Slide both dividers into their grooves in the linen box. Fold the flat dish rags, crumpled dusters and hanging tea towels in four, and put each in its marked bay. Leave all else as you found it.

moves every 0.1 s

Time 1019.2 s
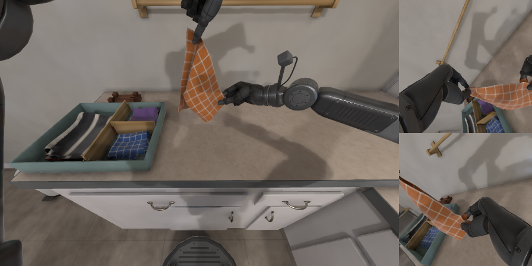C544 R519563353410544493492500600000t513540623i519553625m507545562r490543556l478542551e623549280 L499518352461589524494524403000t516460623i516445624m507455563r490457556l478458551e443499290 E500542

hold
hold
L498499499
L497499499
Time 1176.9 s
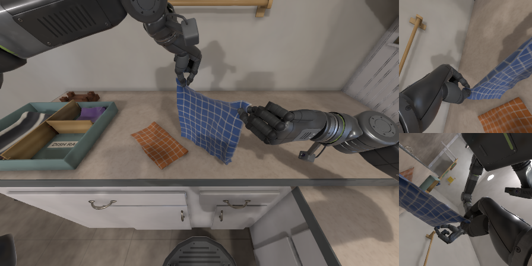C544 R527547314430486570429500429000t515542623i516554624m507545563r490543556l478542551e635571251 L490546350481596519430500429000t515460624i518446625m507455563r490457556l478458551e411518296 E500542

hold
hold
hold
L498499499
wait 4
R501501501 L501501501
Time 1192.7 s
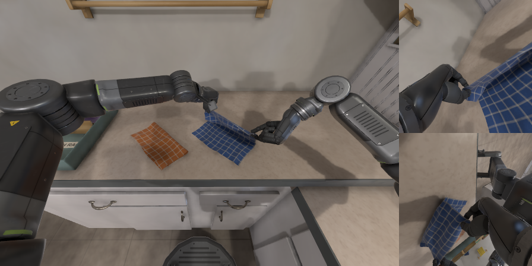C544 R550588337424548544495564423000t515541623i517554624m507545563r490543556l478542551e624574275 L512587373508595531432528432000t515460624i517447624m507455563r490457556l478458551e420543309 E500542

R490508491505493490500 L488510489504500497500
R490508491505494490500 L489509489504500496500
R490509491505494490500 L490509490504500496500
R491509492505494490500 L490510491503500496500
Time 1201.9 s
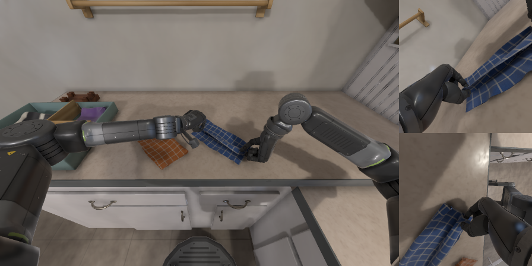C544 R543604330436566539535571439000t514541623i517553625m507545564r490543557l478542552e620576281 L503605364519589542437544436000t515460624i517447624m507456564r490458557l478458552e403564303 E500542

Rt501493501i499506501m500500507r500498505l500498504 Lt500507501i499493502m500501507r500502506l501502504
Rt502491501i499509501m500500503l500499503 L499498499t500509500i498490501r500501504l500501503
R499498499t501492501m500500502r500500502 Lm500500502r500500502l500500502
Rt500496500i499503500m500500502r500500502l500500502 Lm500500502r500500502
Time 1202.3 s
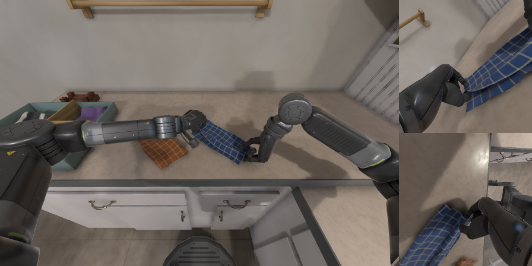C544 R543604330436566539535570438005t515533624i516561625m507544571r490541562l478540556e620576281 L503605364519589542437544436006t515468624i515438625m507456571r490459562l478460556e403564303 E500542

R499498499t500499500r500500502 Li500499500m499500502r500500502l500500502
Rt500499500i500502500m500500502r500500502 Lt501503500i500497500r500500502
R500498499i500502500r500500502l501500502 L500498499m500500502r500500502l500500502
R501498498t500498500i500503500 L499497498t500505501i500495500m500500502
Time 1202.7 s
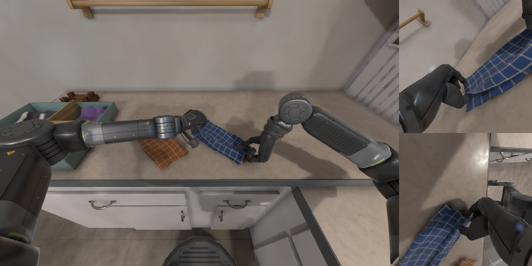C544 R543604330436566539535571439008t515531624i516563625m507544574r490541564l478540558e620576281 L503605364519589542437544436011t515471624i515435625m506456573r490459565l478461558e403564303 E500542

R501498496 L499497498499500500500r500501501
R502498491t500498500r500499501 L496496497498500501500t500505500i500495500
R504498484l500499501 L494494495496501503500t500503500
R506497479t500498500i500502500r500499501 L492491493495501504500t500503500
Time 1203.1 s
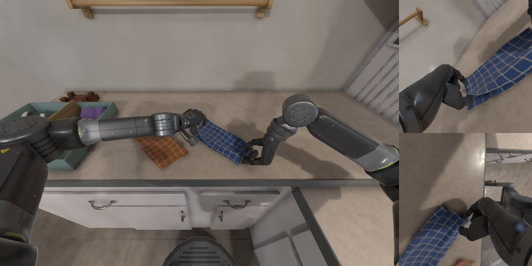C544 R544603326436566539535571439011t515529624i515565625m507544574r490540566l479539559e622575279 L501604362518591538435540435019t515477624i515430625m506456574r490460566l478461559e403561302 E500542

R507495478500500498500 L492488493493500504500
R506492480499499494500t500498500 L493486494491499504500
R505488483498498490500 L494483496489499504500
R503485487498498488500t500498500i499502500 L496482498488499503500
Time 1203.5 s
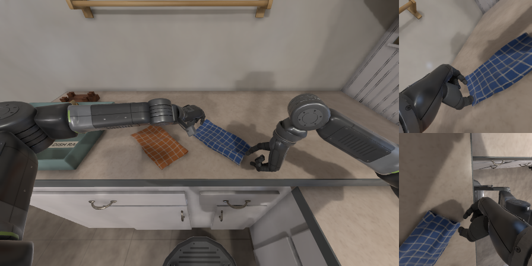C544 R547600319441572537542566438013t515527624i516566625m507544574r490540566l478539560e624573277 L499599361512595527434529430020t515478625i515429625m506456574r490460566l478461559e403552303 E500542

R501484492497498488500e490485518 L497482500488498502500e508473501
R500484496497498489500t500498500i499503500e490479518 L499483500489497501500
R500483499497498489500i500502500e491476517 L500482501489496500500
R500482498496498490500t500498500i500502500e490475516 L501483501489494500500
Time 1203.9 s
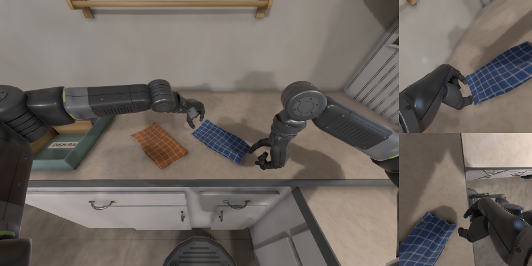C544 R548595317452581533553557437016t515525624i515569625m507544574r490540566l478539560e620566284 L498593361511599513437517424020t515478625i515429625m506456574r490460566l478461559e406543303 E500542

R500480499496499491500e489474515 L501482502490493500500
R500480499495499491500t500498500i500502500e490472513 L502483503491492500500
R499480500495499492500e489472512 L503484503492492500500
R499482500496499493500t500498500e491476509 L503487503493492499500
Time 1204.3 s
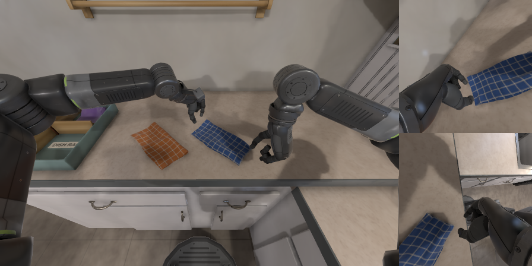C544 R548588317461588527560546435019t514523624i515571625m507544574r490540566l478539560e616556289 L500587362510599502445507417020t515478625i515429625m506456574r490460566l478461559e410539304 E500542

R499485499497500495500e491481507 L503489503494493499500
R499490499498500497500e495489504 L502493502496495499500
Re497494502 L501495501
hold
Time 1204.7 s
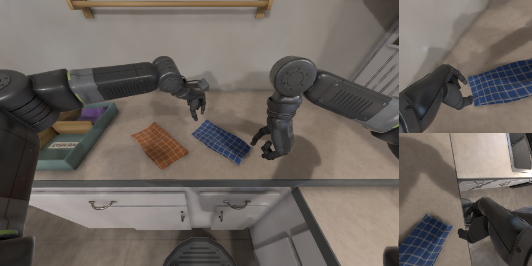C544 R548585317464590524562542434020t514522624i515571625m507544574r490540566l478539560e614550291 L500585362511599497450503413020t515478625i515429625m506456574r490460566l478461559e413537305 E500542

R499499499500500500500
hold
Li499499500
R500499499500503499500 L499499498500499500500
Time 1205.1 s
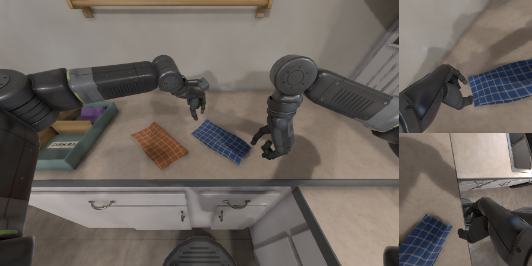C544 R548585317464590524561542433020t514522624i515571625m507544574r490540566l478539560e614550291 L500585362511599498450503413020t515478625i515429625m506456574r490460566l478461559e413537305 E500542

R500498500499507498500t501499500i500501500e498493501 L499499498500498500500t500501500
R500498502499511497500e497486501 L499499498499497499500i500499500
R500497503498513496500t500498500i500502500e496482500 L499499497498496499500t500501500i500499500
R500497504498516495500e494479501 L499498497498495498500i500499500
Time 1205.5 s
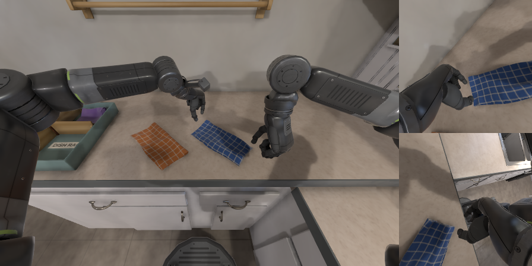C544 R549585318472592527553538424022t515521624i515572625m507544574r490540566l478539560e613546291 L500585362512599497454503411022t515479625i515428625m506456574r490460566l478461559e413537305 E500542

R500498504498517494500e495482501 L499500496498494498500t500502500i500499500
R500496505498518494500e493479501 L499498497499494498500i500499500
R500497505498518495500t500499500i500501500e493482501 L499499496498494498500i500498500
R501497506498518495500e492482501 L500499496498494498500
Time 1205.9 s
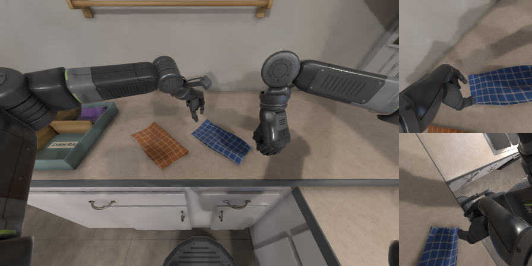C544 R550584321486595529536533412024t515520624i515574625m507544574r490540566l478539560e610538291 L500585361515599495462501408024t515480625i515426625m506456574r490460566l478461559e413536305 E500542

R500498506498517495500t500498500i500502500e492483501 L500499496498494498500t501501500
R500498507497517495500i500501500e491487503 L500499496499494498500
R500498508497518496500i500501500e491493505 L499498496499494498500t500502500i500499500
R500498508497518496500i500501500 L499499496499493498500
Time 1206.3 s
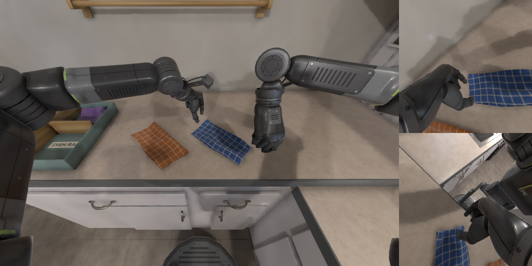C544 R551583324499596527515527405026t515519624i515575625m507544574r490540566l478539560e607533292 L501584360519598495470501405026t515481625i515425625m506456574r490460566l478461559e412536304 E500542

R500498508497518496500t500499500 L499499496499493498500i500498500
R499499508497517496500i500501500 L500499495499493498500i500499500
R499499508497517496500t500498500i500501500 L499499495500493498500t500501500i500499500
R499499508497517497500i500501500 L499499495500493498500i500499500
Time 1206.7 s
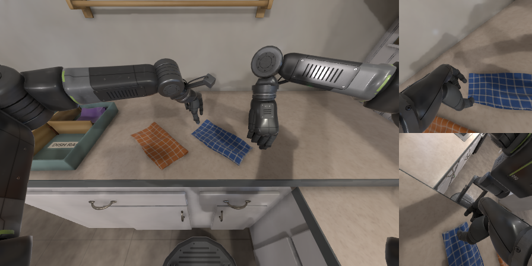C544 R551583327510597522494523403028t515518624i515576625m507544574r490540566l478539560e604533295 L501585358522598496479501402027t515482625i515424625m506456574r490460566l478461559e412535304 E500542

R499498509497518497500i500502500 L499499495500493497500t500502500
R499499510496518497500e492498505 L500499495500494497500i500499500
R499499510496518498500t500498500 L500499495500494497500i500499500
R499499511496518498500 L500500495500493498500t500501500i500499500
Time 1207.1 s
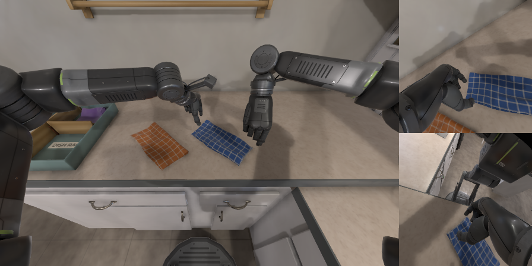C544 R551584331517598513471518406030t515516624i515578625m507544574r490540566l478539560e601533297 L501585357526597498487501401029t515484625i515423625m506456574r490460566l478461559e412535304 E500542

R499499511496518498500i500501500 L500500495500492497500t500501500i500498500
R499500512496517497500 L501500494500492497500i500499500
R499500512496518498500t501499500i500502500 L501499494500492497500t500502500i500499500
R499500513496518498500i500501500e491502506 L502499494500493497500i500499500
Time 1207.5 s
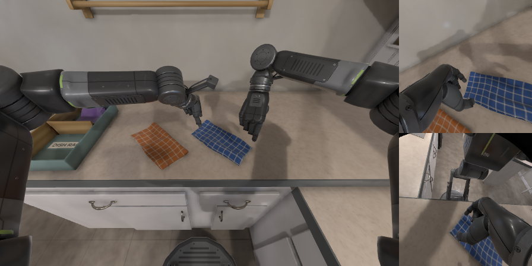C544 R551584335522597504453514413031t515515624i515579625m507544574r490540566l478539560e598534299 L501585356529596500497501400031t515485625i515421625m506456574r490460566l478461559e412535304 E500542

R499500513496518498500t500498500i500501500e491501505 L502499494500493497500e502496500
R499499513496518498500i500501500e490500506 L502500494500492497500i500499500
R499499512497517498500 L502500494500492498500
R500500508498511499500 L501500495
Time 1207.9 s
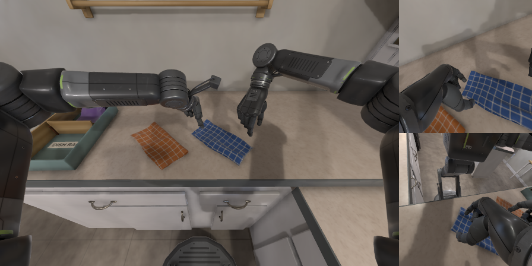C544 R551584340524597492432511428034t515513624i515580625m507544574r490540566l478539560e595534301 L503585354533594504509501400033t515486625i515421625m506456574r490460566l478461559e413534304 E500542

hold
hold
hold
R499499505499506499500 L500499497500496498500t500501500i500499500
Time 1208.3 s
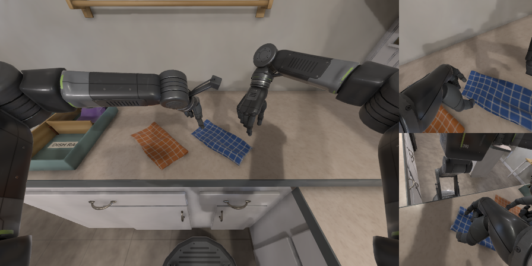C544 R551584341524597491430511429034t515513624i515580625m507544574r490540566l478539560e595535301 L503585353533594504509501400033t515486625i515420625m506456574r490460566l478461559e413533304 E500542

R499499511498513499500t500499500i500501500 L502500495500493497500t500502500i500498500
R499500514496518499500 L503501493499492497500
R500500514496519500500i500502500 L503501493500492498500
R500501514496518500500t500499500 L503501493500491498500i500499500
